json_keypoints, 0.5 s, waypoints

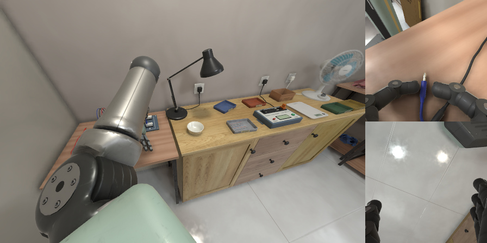R 322 -412 -6, 0 0 -100, 0 100 0, 126, tips 0 -75 145, 23 74 147, 0 74 147, -23 74 147. L 235 581 1, -64 -39 -66, -41 90 -13, 15, tips 0 16 128, 23 -103 129, 0 -16 131, -23 -103 129. Base. Head 45 38. Camera 113 59 552, 56 56 -62, 71 -71 0
{"right": {"points": [322.2, -412.3, 114.1, 322.0, -485.0, -6.1, 322.0, -338.9, -5.7], "thumb": [0.0, -75.3, 145.1], "index": [23.0, 73.6, 146.7], "middle": [0.0, 73.6, 146.7], "ring": [-23.0, 73.6, 146.7]}, "left": {"points": [311.8, 628.1, 80.4, 227.9, 596.9, -1.4, 242.2, 565.7, 3.2], "thumb": [0.0, 16.3, 128.3], "index": [23.0, -102.6, 129.0], "middle": [0.0, -16.0, 130.7], "ring": [-23.0, -102.7, 128.9]}, "base": [0.0, 0.0, 0.000], "head": [0.786, 0.664]}

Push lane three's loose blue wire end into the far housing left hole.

{"right": {"points": [322.7, -411.2, 114.4, 322.6, -484.2, -5.6, 322.6, -338.1, -5.6]}, "left": {"points": [317.2, 628.5, 76.3, 235.4, 593.2, -5.1, 246.1, 569.4, -1.2], "thumb": [0.0, 12.5, 129.3], "index": [23.0, -101.9, 129.4], "middle": [0.0, -10.9, 130.7], "ring": [-23.0, -102.7, 128.8]}, "base": [0.0, 0.1, 0.001]}
